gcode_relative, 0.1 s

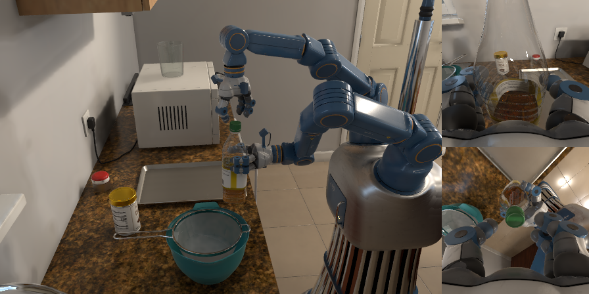R 549 51 337, 0 0 -100, -77 -64 0, 50, tips 0 -37 115, 15 36 117, -15 36 117. L 548 51 185, 100 1 0, 1 -100 0, 71, tips 0 46 116, 15 -47 117, -16 -47 117. Camera 656 1132 770, -5 -89 -45, -100 7 -2

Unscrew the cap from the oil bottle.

T1 G91 G1 X0.7 Y0.0 Z-7.3 A0.0 B0.0 C0.0 S42.3
T2 G91 G1 X0.0 Y0.0 Z0.0 A0.0 B0.0 C0.0 S56.2
